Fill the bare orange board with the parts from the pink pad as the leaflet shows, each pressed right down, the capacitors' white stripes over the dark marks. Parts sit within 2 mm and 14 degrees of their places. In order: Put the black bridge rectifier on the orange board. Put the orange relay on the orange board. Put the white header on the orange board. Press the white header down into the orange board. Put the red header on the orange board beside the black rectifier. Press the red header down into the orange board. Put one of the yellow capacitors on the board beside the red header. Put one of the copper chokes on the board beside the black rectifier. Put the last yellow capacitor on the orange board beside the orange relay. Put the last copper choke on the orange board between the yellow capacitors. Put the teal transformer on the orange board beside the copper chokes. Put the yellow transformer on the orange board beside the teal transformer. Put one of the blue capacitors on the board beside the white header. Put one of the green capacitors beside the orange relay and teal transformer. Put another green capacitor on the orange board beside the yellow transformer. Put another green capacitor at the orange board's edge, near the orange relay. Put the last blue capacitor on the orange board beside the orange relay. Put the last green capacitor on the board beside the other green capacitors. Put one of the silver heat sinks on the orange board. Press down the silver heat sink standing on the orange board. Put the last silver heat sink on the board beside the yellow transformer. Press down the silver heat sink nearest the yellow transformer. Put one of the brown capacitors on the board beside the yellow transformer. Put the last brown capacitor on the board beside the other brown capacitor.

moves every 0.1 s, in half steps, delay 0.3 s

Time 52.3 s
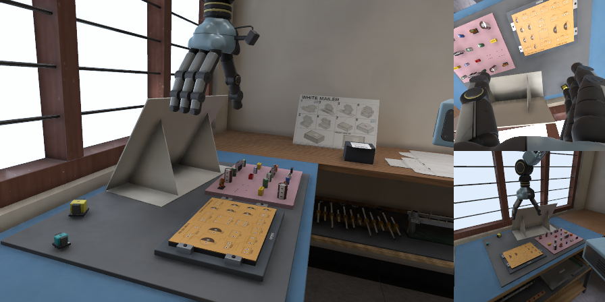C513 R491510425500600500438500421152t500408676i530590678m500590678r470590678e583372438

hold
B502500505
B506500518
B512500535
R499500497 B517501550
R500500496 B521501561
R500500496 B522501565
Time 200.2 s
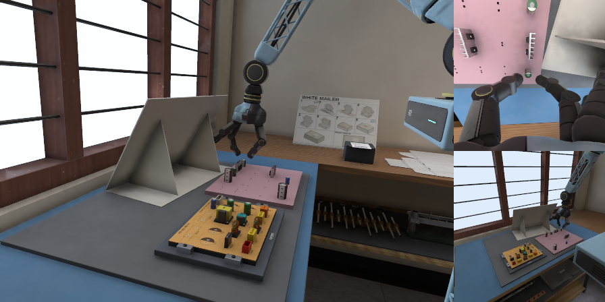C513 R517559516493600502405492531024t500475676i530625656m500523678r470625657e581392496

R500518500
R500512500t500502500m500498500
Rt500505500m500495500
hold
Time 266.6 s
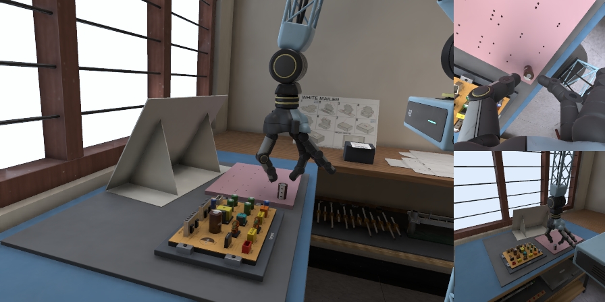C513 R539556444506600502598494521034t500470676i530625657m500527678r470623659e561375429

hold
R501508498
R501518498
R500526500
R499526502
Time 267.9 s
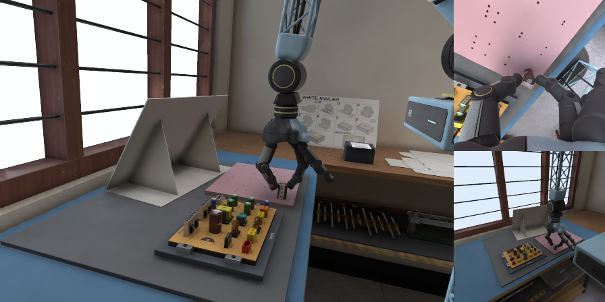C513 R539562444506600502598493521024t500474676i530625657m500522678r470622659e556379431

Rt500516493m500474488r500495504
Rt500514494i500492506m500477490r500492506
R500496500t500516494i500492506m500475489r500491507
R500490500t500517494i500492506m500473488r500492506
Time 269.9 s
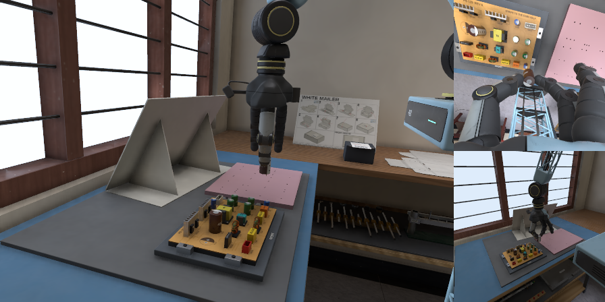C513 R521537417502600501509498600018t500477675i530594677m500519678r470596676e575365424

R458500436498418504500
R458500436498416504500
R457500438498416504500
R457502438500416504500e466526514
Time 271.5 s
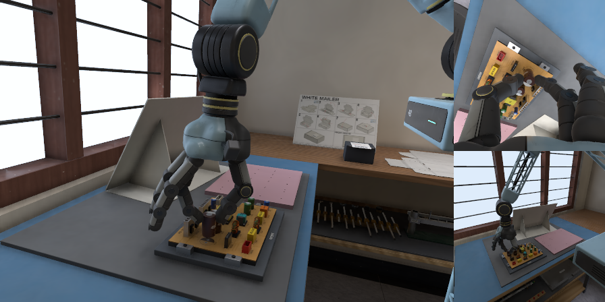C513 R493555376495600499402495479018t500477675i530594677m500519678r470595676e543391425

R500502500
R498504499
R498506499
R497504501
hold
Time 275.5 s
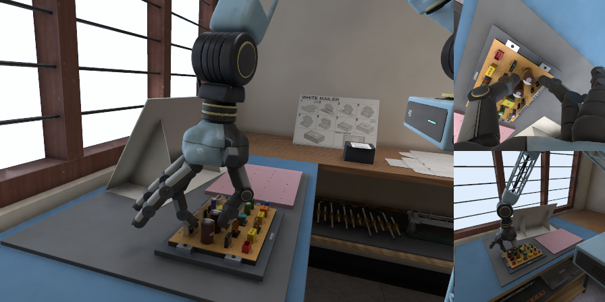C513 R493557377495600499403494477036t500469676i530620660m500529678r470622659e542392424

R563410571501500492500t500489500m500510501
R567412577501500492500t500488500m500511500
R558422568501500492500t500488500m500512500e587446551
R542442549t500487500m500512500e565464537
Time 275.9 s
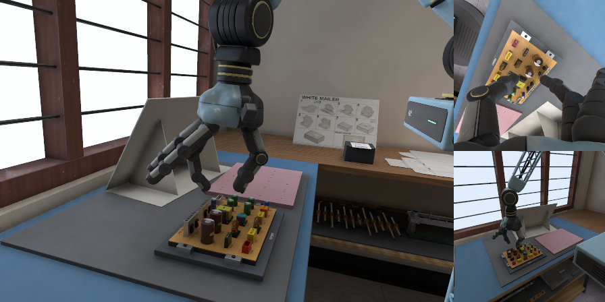C513 R500540385495600500403495477045t500465676i530625657m500533678r470624657e554381432

R523468527t500487500m500512500
R510488511t500489500m500510500
hold
hold
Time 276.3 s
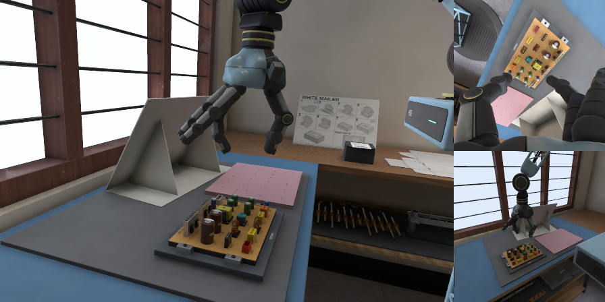C513 R510526397498600500403498477072t500451676i530625657m500547679r470624657e572369441

R498500504
hold
hold
R501500498
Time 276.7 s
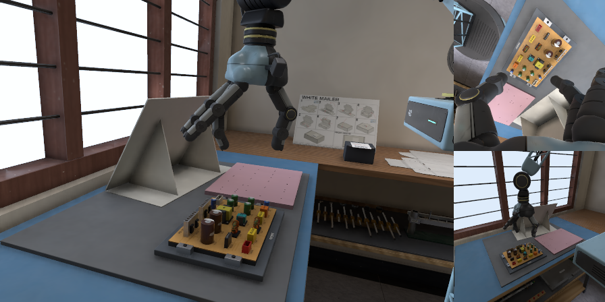C513 R511525397499600500403499477088t500443676i530625657m500555679r470624657e574368442

hold
hold
hold
hold
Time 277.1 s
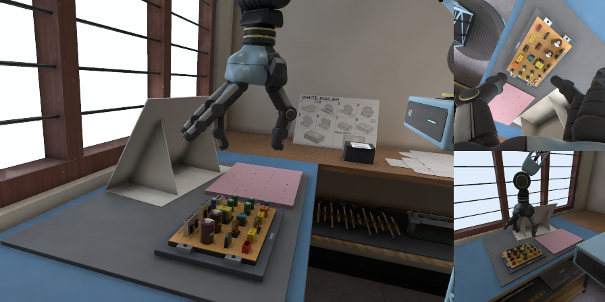C513 R511525398500600500403500477089t500443676i530625657m500555679r470624657e574368442

hold
hold
hold
hold
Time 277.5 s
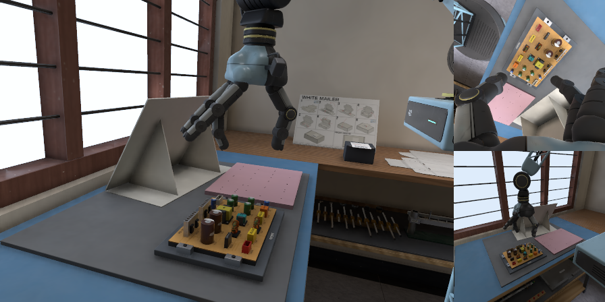C513 R511525398500600500403500477089t500443676i530625657m500555679r470624657e574368442

hold
hold
hold
hold
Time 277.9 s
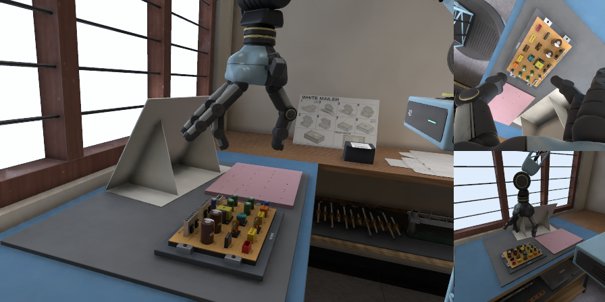C513 R511525398500600500403500477089t500443676i530625657m500555679r470624657e574368442

done
